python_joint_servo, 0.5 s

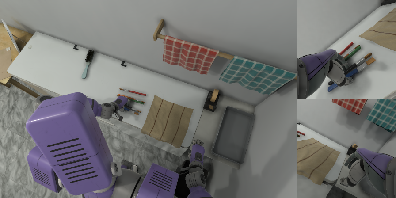R joints -34 52 12 136 8 -31 53, 315 -279 882, 26 16 -95, 97 -1 26, 42, tips 15 18 125, 21 75 125, 4 75 125, -13 76 122. L joints 73 58 -99 117 11 -56 85, 413 191 812, 0 1 -100, -100 8 0, 29, tips 15 -24 125, 21 -68 125, 4 -68 125, -12 -68 122. Torso joints 485. Base. Camera 144 -190 1965, 30 21 -93, 39 -92 -8
right.servo_j([-0.589, 0.912, 0.209, 2.366, 0.144, -0.540, 0.918])
right.gripper.move(0.042)
right.move_thumb(0.015, 0.018, 0.125)
right.move_index(0.021, 0.075, 0.125)
right.move_middle(0.004, 0.075, 0.125)
right.move_ring(-0.013, 0.076, 0.122)
left.servo_j([1.270, 1.016, -1.720, 2.042, 0.196, -0.973, 1.479])
left.gripper.move(0.029)
left.move_thumb(0.015, -0.024, 0.125)
left.move_index(0.021, -0.068, 0.125)
left.move_middle(0.004, -0.068, 0.125)
left.move_ring(-0.012, -0.068, 0.122)
torso.move(0.485)
base.move(0.000, 0.000, 0.000)

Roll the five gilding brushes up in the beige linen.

right.move_thumb(0.015, 0.018, 0.124)
left.gripper.move(0.006)
left.move_thumb(0.015, -0.030, 0.125)
left.move_index(0.021, -0.062, 0.125)
left.move_middle(0.004, -0.063, 0.125)
left.move_ring(-0.012, -0.059, 0.122)
